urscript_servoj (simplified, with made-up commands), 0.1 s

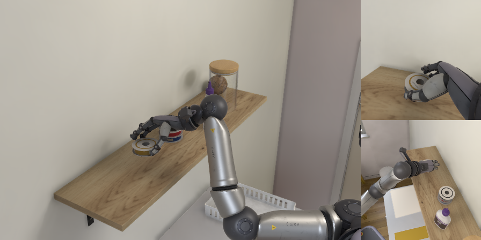R joints 89 -9 -147 88 -27 103 -161, 592 -273 75, 57 41 -72, 70 -70 16, 72, tips 18 6 105, 18 90 104, 3 91 105, -12 81 104. Torso joints 791. Camera 467 698 663, 3 -88 -47, -100 -3 -1
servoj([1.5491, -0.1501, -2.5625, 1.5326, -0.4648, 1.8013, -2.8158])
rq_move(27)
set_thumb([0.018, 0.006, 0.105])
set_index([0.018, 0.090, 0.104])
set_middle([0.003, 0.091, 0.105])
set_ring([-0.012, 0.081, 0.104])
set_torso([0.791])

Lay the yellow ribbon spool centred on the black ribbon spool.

servoj([1.5697, -0.1165, -2.5565, 1.5463, -0.6152, 1.7346, -2.7817])
rq_move(74)
set_thumb([0.015, 0.016, 0.105])
set_ring([-0.010, 0.072, 0.105])
